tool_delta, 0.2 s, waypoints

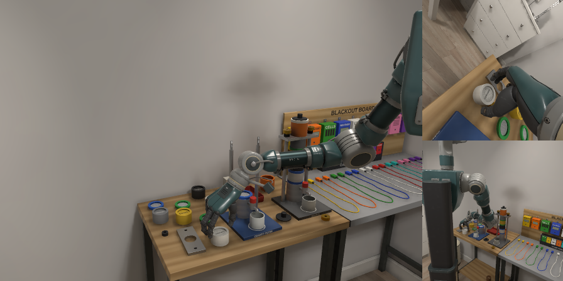R 23 541 866, -11 98 14, -79 0 -61, 71, tips 15 3 125, 24 89 125, 7 90 126, -10 40 66, -21 40 60. Base. Camera 595, 0 29 96, 100 1 0

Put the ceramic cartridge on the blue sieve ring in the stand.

R503500516500500500501t500500500i500500500m500499500r500500499l500500500
